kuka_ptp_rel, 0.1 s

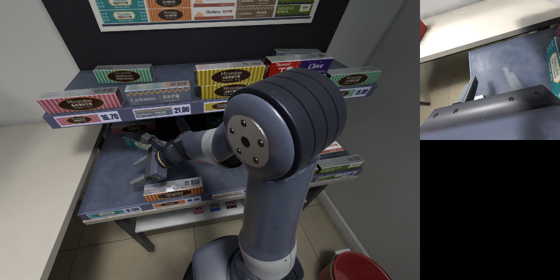R joints -26 20 111 79 46 58, 376 329 84, 8 83 -56, 100 -5 7, 60. Torso joints 311. Base. Head -10 46. Camera 20 140 572, 69 -12 -72, -17 -99 0

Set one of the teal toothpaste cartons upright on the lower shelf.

PTP_REL {A1 1.59, A2 1.63, A3 1.46, A4 8.31, A5 2.27, A6 -9.88}
